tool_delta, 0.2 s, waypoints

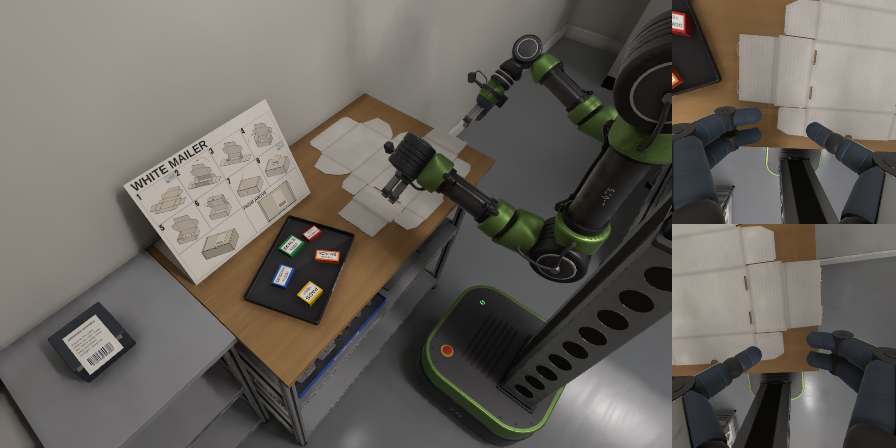R 408 793 1006, -24 96 14, 65 6 75, 44, tips 0 -31 129, 12 30 131, -12 30 131. L 169 793 732, -17 96 22, 66 -6 75, 44, tips 0 31 130, 12 -30 131, -12 -30 131. Base. Camera 929, 1 79 61, 100 -1 0

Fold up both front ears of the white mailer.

R468486554504482501501t500500500i500501499m500501499 L469504555496481500499t500501500i500499500m500499500
